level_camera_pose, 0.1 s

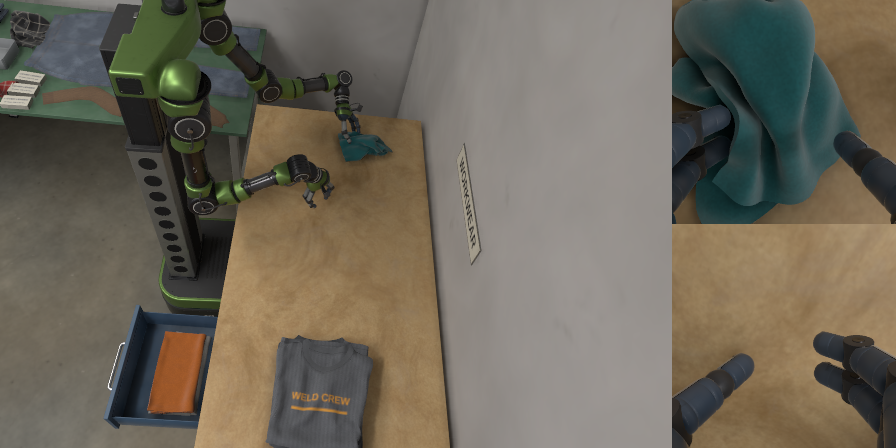R 90 1498 1140, 11 99 0, -85 9 -52, 40, tips 0 -29 145, 12 28 147, -12 28 146. L 233 1562 1554, 41 83 -38, -39 -22 -89, 70, tips 0 43 145, 12 -44 147, -12 -44 147. Base. Camera 2432, 8 82 57, 99 -10 0
R522874535511599500415509448040t500500500i500500500m500500500 L558891639541583462461478411070t500500500i500500500m500500500 B500500500

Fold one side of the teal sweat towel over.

Rt500499500 L558891640541582461461477411049t500488500i500512500m500512500
